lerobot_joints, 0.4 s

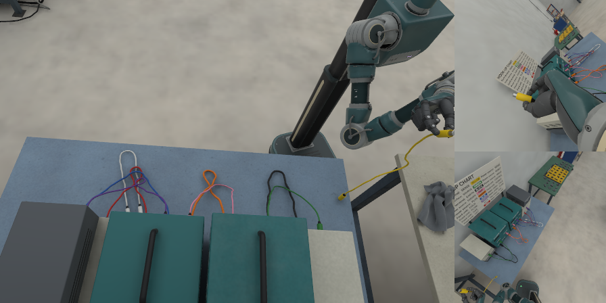R joints 44 10 -24 130 -69 -106 109, 492 -260 548, 90 -43 6, -43 -90 0, 5, tips 16 33 124, 16 61 125, 7 45 63, -10 43 56, -22 42 51. Torso joints 785. Base. Camera 689 -917 1108, -44 22 -87, 31 95 8
{"j1.pos": 44.3, "j2.pos": 10.2, "j3.pos": -23.9, "j4.pos": 129.9, "j5.pos": -69.4, "j6.pos": -106.3, "j7.pos": 109.3, "grip.pos": 5, "thumb_x.pos": 15.8, "thumb_y.pos": 33.1, "thumb_z.pos": 123.9, "index_x.pos": 16.2, "index_y.pos": 60.7, "index_z.pos": 124.8, "middle_x.pos": 6.7, "middle_y.pos": 45.5, "middle_z.pos": 62.7, "ring_x.pos": -10.0, "ring_y.pos": 43.0, "ring_z.pos": 55.8, "little_x.pos": -21.8, "little_y.pos": 41.7, "little_z.pos": 50.9, "t1.pos": 784.7, "forward.pos": 0.0, "left.pos": 0.0, "turn_left.pos": 0.0}

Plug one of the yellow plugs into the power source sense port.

{"j1.pos": 44.3, "j2.pos": 10.3, "j3.pos": -23.8, "j4.pos": 130.8, "j5.pos": -69.4, "j6.pos": -106.5, "j7.pos": 108.6, "grip.pos": 0, "thumb_x.pos": 16.8, "thumb_y.pos": 44.5, "thumb_z.pos": 120.7, "index_x.pos": 17.6, "index_y.pos": 49.6, "index_z.pos": 121.3, "middle_x.pos": 6.7, "middle_y.pos": 45.5, "middle_z.pos": 62.8, "ring_x.pos": -10.2, "ring_y.pos": 43.3, "ring_z.pos": 55.7, "little_x.pos": -21.1, "little_y.pos": 40.9, "little_z.pos": 51.4, "t1.pos": 784.7, "forward.pos": -33.7, "left.pos": -20.7, "turn_left.pos": 0.0}
